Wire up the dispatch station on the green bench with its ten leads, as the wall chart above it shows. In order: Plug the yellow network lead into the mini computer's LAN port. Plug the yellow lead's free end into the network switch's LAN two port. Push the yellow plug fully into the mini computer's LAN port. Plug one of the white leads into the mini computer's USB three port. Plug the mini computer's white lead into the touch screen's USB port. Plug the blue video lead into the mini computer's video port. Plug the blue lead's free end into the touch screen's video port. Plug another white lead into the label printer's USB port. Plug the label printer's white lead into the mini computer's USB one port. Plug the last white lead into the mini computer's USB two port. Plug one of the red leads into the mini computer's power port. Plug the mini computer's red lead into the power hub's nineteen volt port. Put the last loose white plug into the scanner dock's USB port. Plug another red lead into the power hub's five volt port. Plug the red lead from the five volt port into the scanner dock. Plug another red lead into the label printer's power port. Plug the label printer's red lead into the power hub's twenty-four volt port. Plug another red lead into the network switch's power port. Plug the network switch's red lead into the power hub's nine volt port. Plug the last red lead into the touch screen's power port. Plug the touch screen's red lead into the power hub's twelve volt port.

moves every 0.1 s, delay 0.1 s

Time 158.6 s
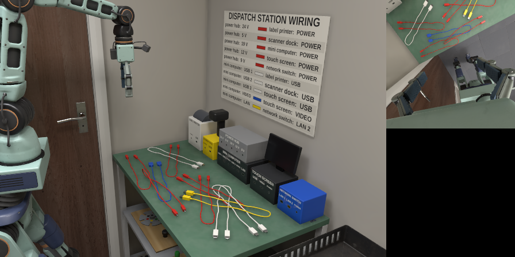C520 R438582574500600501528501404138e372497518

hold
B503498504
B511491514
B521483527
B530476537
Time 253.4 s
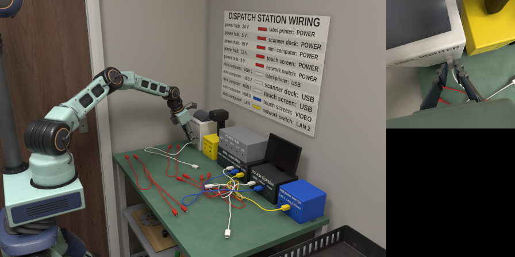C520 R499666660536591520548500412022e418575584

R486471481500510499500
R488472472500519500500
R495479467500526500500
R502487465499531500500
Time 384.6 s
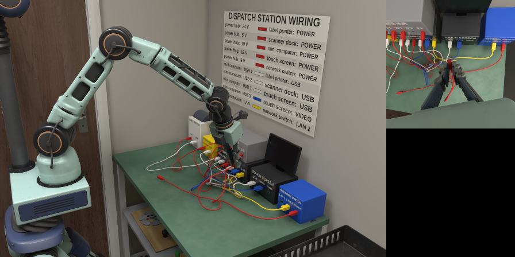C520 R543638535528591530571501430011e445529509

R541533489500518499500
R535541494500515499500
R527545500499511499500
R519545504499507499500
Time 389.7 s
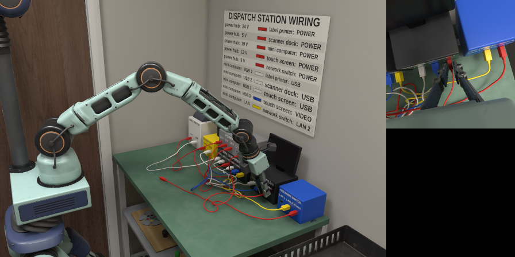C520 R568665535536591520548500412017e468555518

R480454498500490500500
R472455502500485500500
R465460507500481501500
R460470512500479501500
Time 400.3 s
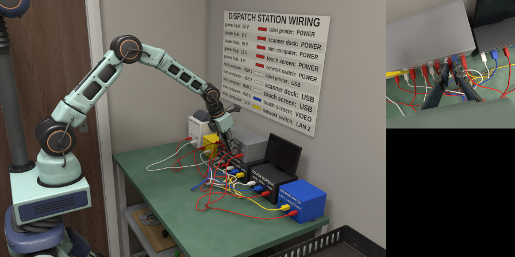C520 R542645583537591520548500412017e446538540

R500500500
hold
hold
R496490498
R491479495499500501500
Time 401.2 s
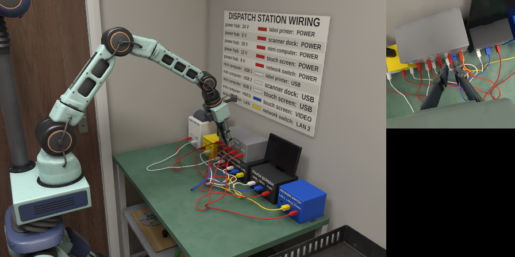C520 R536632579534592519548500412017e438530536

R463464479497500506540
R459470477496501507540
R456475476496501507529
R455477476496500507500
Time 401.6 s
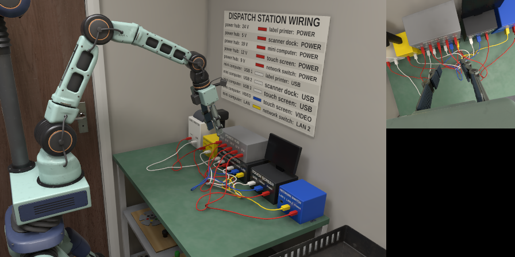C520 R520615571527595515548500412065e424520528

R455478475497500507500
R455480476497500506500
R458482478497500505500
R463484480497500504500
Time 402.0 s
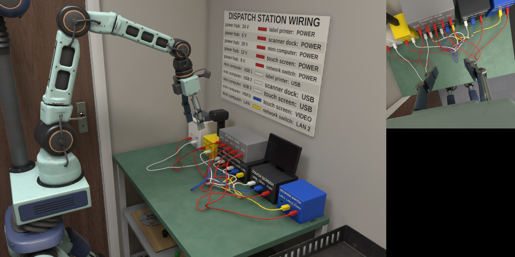C520 R501606560519597511548500412080e410514518

R474490485498500503500
R483494491
R492497496
hold
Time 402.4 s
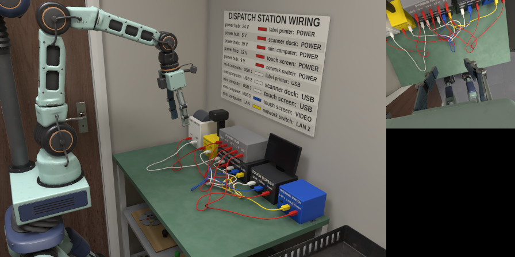C520 R488600554516598509548500412080e400512510

hold
hold
hold
hold
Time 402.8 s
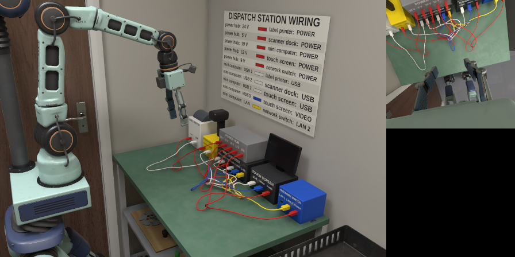C520 R488600553516598508548500412080e400512510

hold
hold
hold
hold
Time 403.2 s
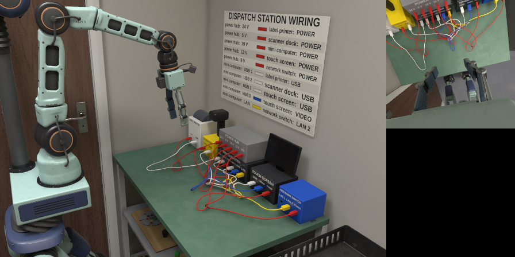C520 R488600553516598508548500412080e400512510

hold
hold
hold
hold
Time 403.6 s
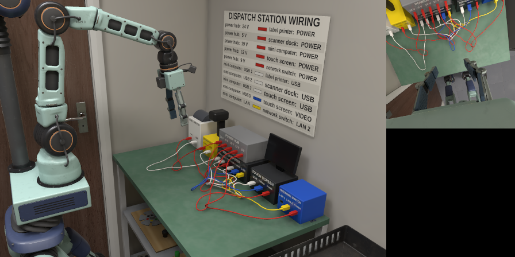C520 R488600553516598508548500412080e400512510

done
